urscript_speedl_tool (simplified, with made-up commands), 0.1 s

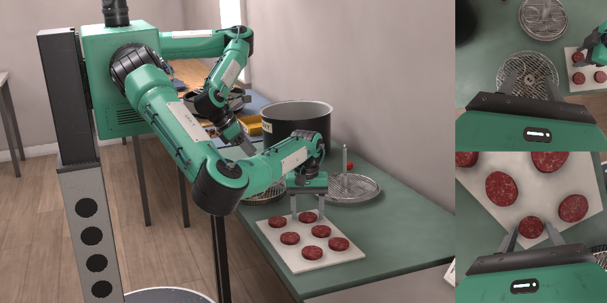R 171 656 1244, 0 100 0, -99 0 14, 62. L 36 530 1427, 57 82 3, 4 1 -100, 60. Base. Camera 677, -3 34 94, 100 8 0

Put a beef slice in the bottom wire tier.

right: speedl(in_tool([0.002, -0.004, 0.018, 0.00, 0.00, 0.00]), a=5)
right: rq_move(111)
left: speedl(in_tool([0.000, 0.000, 0.000, 0.00, 0.00, 0.00]), a=5)
left: rq_move(116)
set_base([0.000, 0.000, 0.00])
